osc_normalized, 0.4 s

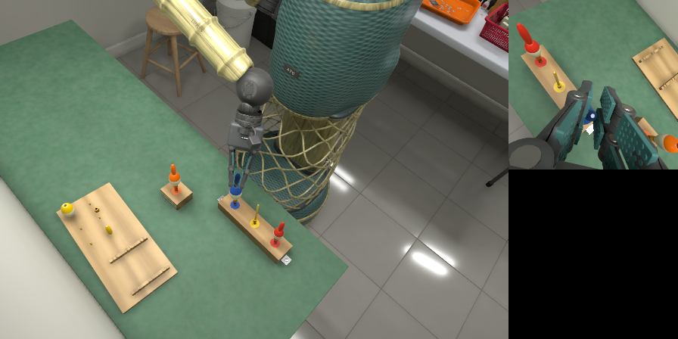R 620 161 995, 44 29 -85, 58 -82 2, 13. Base. Camera 1005 439 1735, -48 -30 -82, -67 73 13

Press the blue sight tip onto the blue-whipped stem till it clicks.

[-0.016, 0.022, -0.068, 0.000, 0.000, 0.000, 1.00, 0.000, 0.000, 0.000]
